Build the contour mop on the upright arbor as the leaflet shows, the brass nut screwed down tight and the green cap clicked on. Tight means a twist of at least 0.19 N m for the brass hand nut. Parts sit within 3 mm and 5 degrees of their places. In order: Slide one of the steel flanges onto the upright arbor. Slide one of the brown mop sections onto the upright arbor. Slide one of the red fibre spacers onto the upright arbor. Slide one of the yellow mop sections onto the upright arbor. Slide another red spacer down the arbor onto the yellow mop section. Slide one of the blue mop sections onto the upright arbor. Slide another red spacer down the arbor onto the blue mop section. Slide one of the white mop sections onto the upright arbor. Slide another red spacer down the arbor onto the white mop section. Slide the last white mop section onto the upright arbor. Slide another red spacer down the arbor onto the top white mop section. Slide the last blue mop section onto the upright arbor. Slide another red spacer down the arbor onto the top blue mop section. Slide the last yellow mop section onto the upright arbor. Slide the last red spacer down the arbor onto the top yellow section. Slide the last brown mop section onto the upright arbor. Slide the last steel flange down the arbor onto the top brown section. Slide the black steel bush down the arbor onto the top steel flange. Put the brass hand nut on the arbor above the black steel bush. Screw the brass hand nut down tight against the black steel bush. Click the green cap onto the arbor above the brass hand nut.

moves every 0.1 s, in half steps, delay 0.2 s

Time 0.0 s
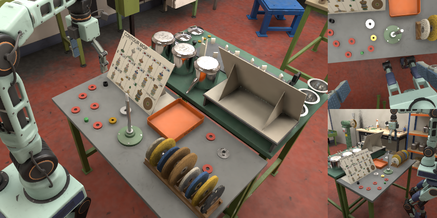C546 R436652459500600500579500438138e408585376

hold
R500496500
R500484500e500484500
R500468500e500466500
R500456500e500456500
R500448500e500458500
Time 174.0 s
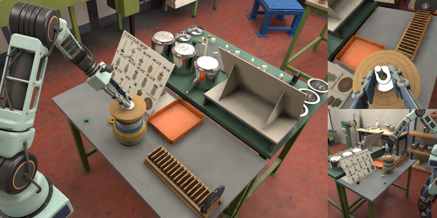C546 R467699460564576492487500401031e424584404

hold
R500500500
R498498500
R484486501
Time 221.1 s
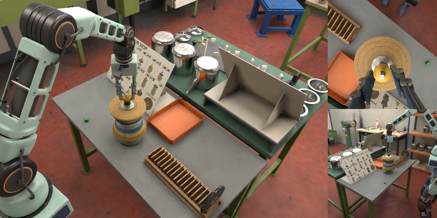C546 R468691460500600500400500495039e438578390

R502502498500500498515
R502502498500500500510
hold
hold
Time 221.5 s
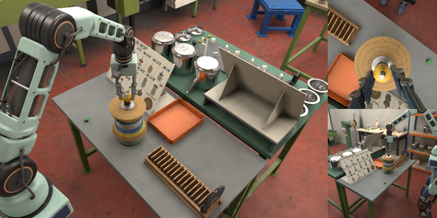C546 R468691460500600500400500497042e438578390

R498500502500492498500
R498500500500454498500
R500500500498416500500
R502500500498398500500
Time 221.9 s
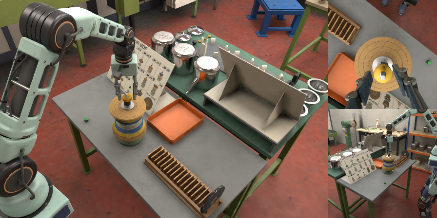C546 R468691460500600500401500490049e438578390

R500500500500396500500e530506486
R498500500500396500500
R500500500500396500500
R500500500500396502500
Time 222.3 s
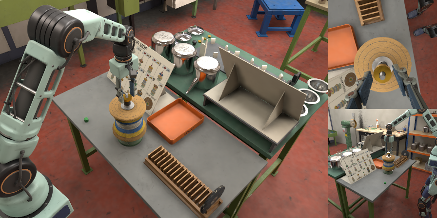C546 R468691460500600500435500424049e443579388

R500500500500396502500
R500500500500396500500e530512488
R500500500500396500500
R500500500500396500500
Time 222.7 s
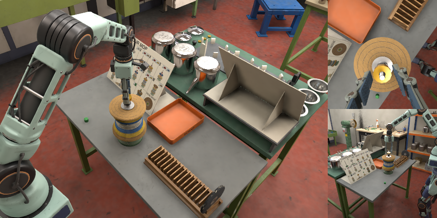C546 R468691460500600500509500400049e448580385

R500500500500396500500
R500500502500398500500e532516489
R500500500500398500500
R500502500500396500500
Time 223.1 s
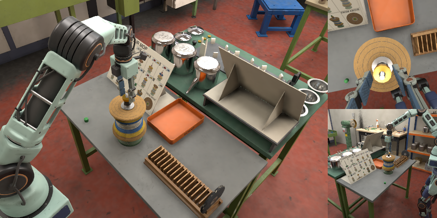C546 R468691460500600500577500436049e454583382

R498502500500396500500e531522490
R500500500500396500500
R500500500500394500500
R500500500500396498500e531524492
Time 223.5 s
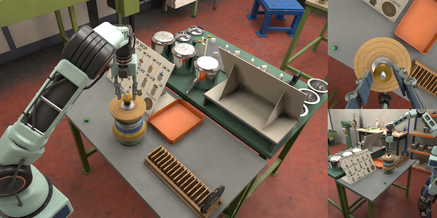C546 R468691460500600500600500499049e461587380

R500500502500396498500
R500500500500396500500
R498500500500396500500
R500500500500398500500e529530492
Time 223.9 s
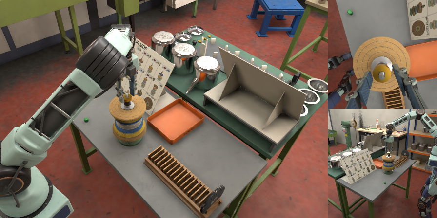C546 R468691460500600500571500571049e467592377

R500500500500398500500
R502502500500396500500
R498500500500396498500e526532497
R500500502500396498500
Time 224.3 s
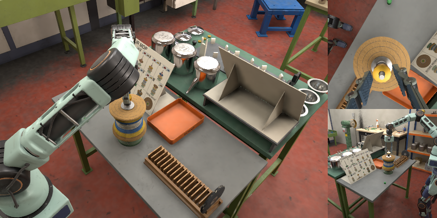C546 R468691460500600500500500600049e473598375

R500502500500404500500
R500500500500440500500
hold
R500500500500498500500
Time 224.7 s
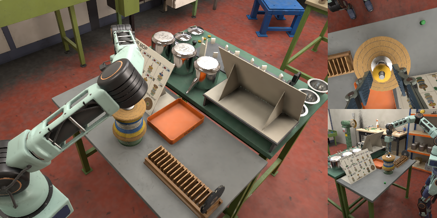C546 R468691460500600500426500567049e478604374

hold
R500500500500500500481
hold
hold
hold
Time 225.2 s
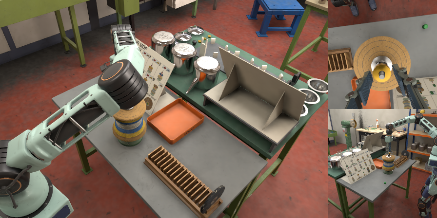C546 R468691460500600500423500564047e479605374

hold
hold
R498500500500508500500
R498500500500546500500
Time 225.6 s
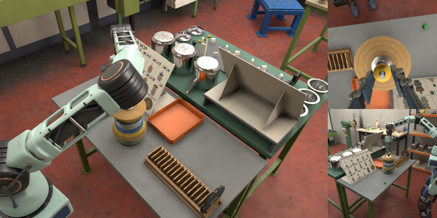C546 R468691460500600500423500564039e479605374

R498500500500586502500e486482503
R498500500500604502500
R498500500500608502500
R498502500500606500500e477472507
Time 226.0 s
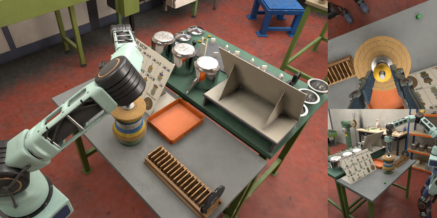C546 R468691460500600500448500586039e477602375

R498502500500606500500
R498502502500606500500
R498502502500606500500
R498502502500606500500e473476508
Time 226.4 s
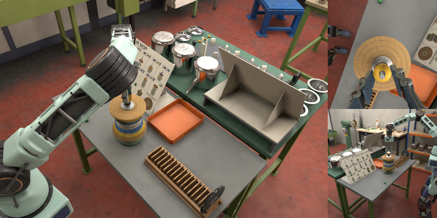C546 R468691460500600500527500596039e471596376

R498502502500606500500
R498502502500604500500
R498502502500604500500e473480510
R498502502500606500500
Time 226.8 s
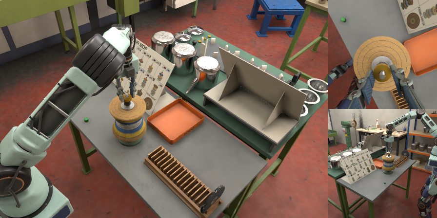C546 R468691460500600500589500546039e465590378

R500502502500608500500
R500502502500606500500
R500502502500606500500e474486512
R502502502500606500500
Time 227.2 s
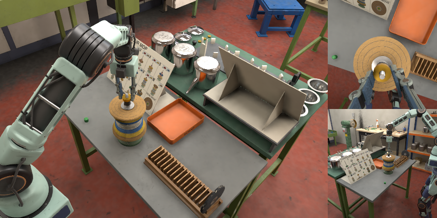C546 R468691460500600500595500469039e458585381

R502502502500608500500
R502502502500606498500
R502502502500608498500e473490510
R502502500500608498500
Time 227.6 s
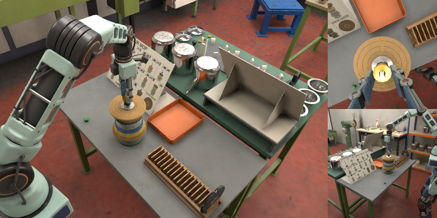C546 R467691460499600500552500415039e452582384

R504502499500606498500
R504502499500606498500
R504502499500604498500
R504502497500588498500e483496508
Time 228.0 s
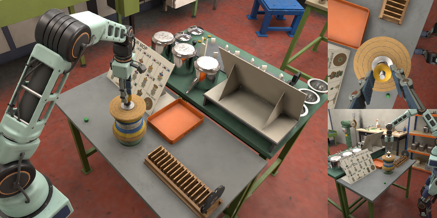C546 R467691460499600500464500407039e446580386

R504502497500568498500
R504502497500562500500
R502502498500560500500
R502502498500560498500
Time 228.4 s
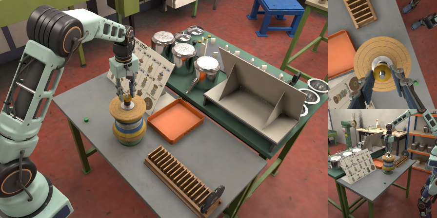C546 R468691460500600500414500449039e442579388

R502502500500558498500
R502502502500536500500
R502502502500516500500
hold
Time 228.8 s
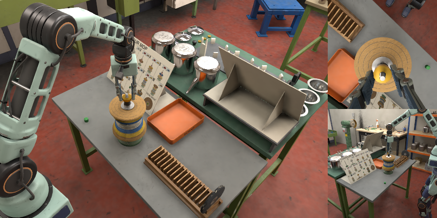C546 R468692460500600500401500484039e438578390

hold
R502502500500502500515
hold
hold
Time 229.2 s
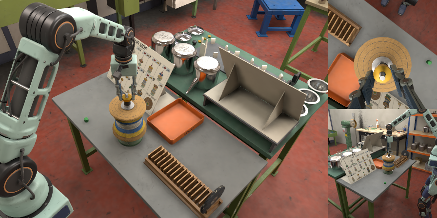C546 R468692460500600500400500495039e438578390

hold
R498488500
R498470502
R497456505500498500500
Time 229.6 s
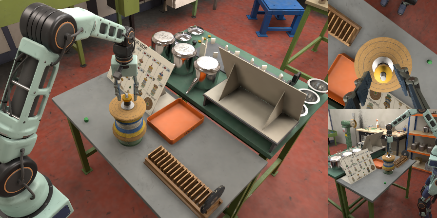C546 R468692460500600500400500496054e438578390

R495452507500494498500
R482466520500488498487
R460486543500480498500
R439516551500476498500
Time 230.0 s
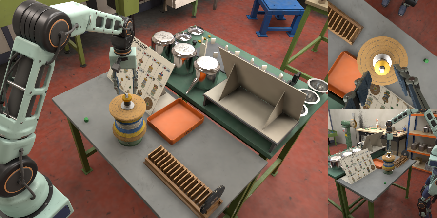C546 R467682461501600500400501493054e436576388

R428542546500476500500e494518532
R426558536500476500500
R426566530500478500500
R428568527502480502500
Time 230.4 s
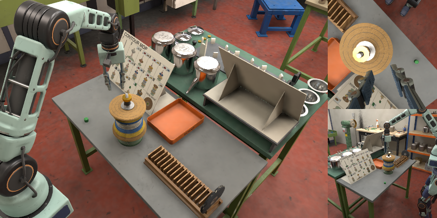C546 R453687471501600500403501475041e434579393

R430572525502480502500
R433574520500480500500
R435578520500480500500
R437580519500480502500e491542543
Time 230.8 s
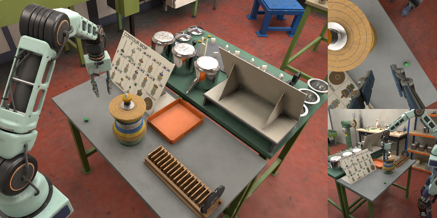C546 R438703477501600500408501460041e431585402

R441580518500480502500e492546542
R441582518502480502500e487548544
R439584519502480500500e480552543
R444582516500482500500e478556543
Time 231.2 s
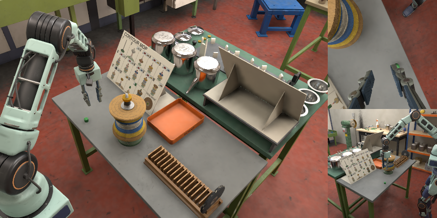C546 R426718480500600500414500449041e428594412

R452580514500482502500
R466570511502484502500
R480552504502490500500
R492530502502494500500
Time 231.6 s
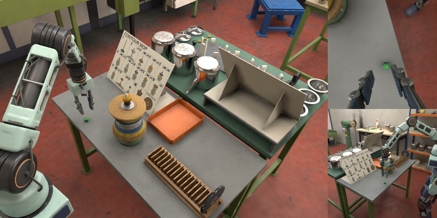C546 R413739484500600499424500435041e423606422

R498512500
hold
hold
hold
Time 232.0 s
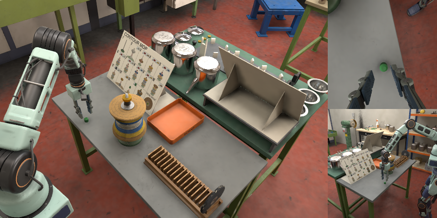C546 R411745485500600500426500432041e422612425

R498512498
R495524497
R495534497
R500536498
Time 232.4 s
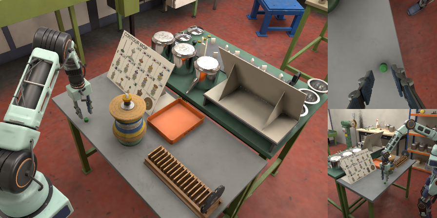C546 R411746485500600500426500433041e422612425

R500532500
R500522500
R500512500
hold
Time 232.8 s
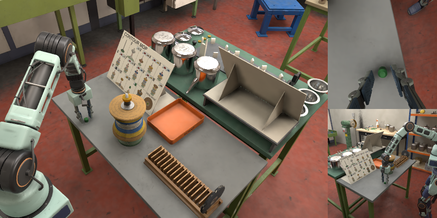C546 R410753485500600500426500433041e421617427

hold
R500500500500500500471
hold
hold
hold
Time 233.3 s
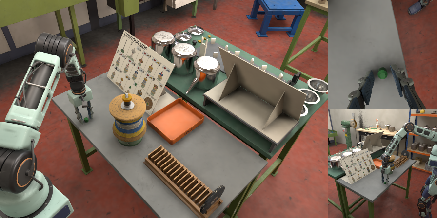C546 R410754484500600500426500433041e421618428

hold
hold
R500496500
R500478500
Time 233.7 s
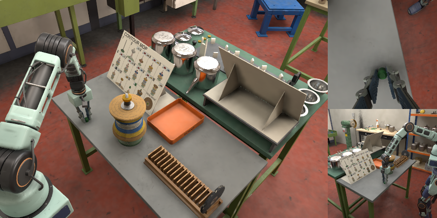C546 R410754484500600500426500433020e421618428

R502456500e509470486
R513432493e517452476
R529414490e524438466
R543410483e528436459
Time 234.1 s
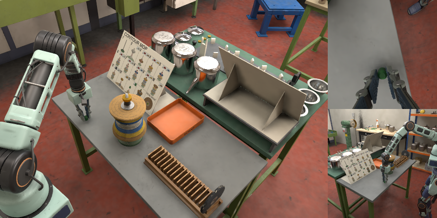C546 R410750484500600500426500433020e421615426

R553414479e531440455
R557416478e533444452
R559416478e531448451
R560414475
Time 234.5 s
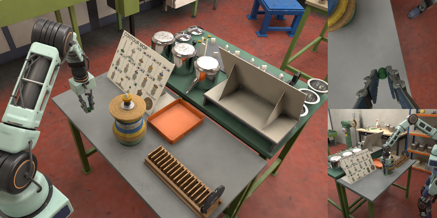C546 R419731481500600501426501433020e427600417

R562416475
R563418477
R565420476
R566420474
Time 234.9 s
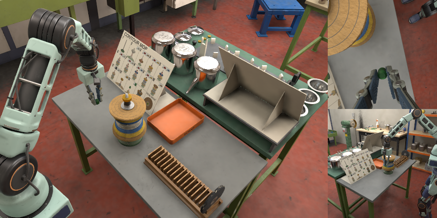C546 R432712476500600501426501433020e433588405

R566422472
R568422472e517474454
R572428471
R575440468
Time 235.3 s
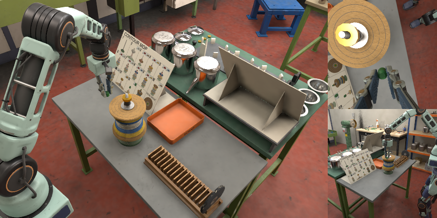C546 R446694470500600501426500432020e436580394

R572454465
R557478472
R541496481
R521502492
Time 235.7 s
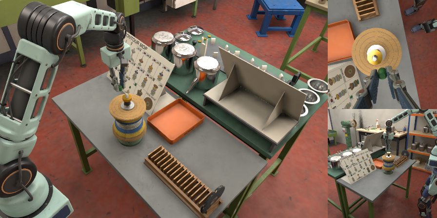C546 R462681463500600501426500432020e439576385

R505502497
hold
R500500500
R500500500
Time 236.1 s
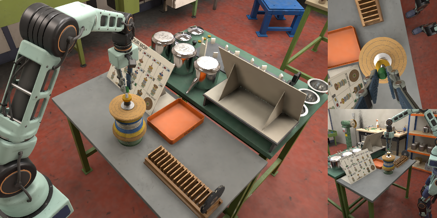C546 R468680460500600500426500432020e441576384

R502508500
R502516498
R500518498
R500518500
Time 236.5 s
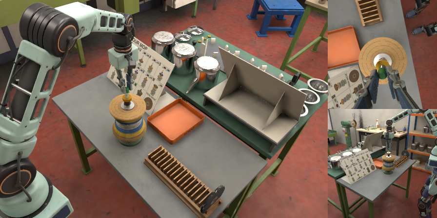C546 R468681460500600500426500432020e441576384

R500516500
R500516500
R500516500
R500516500
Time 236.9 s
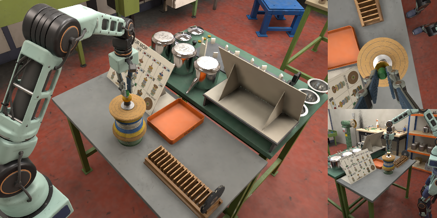C546 R468685460500600500426500432020e442577385

R500514500
R500516500
hold
R500518500
